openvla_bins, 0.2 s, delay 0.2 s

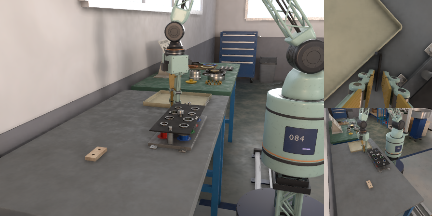R 61 -9 1391, 1 96 28, 34 26 -90, 20. Base. Camera 1218, -1 -96 -29

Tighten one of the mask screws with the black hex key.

128 129 128 128 128 128 29 128 128 128
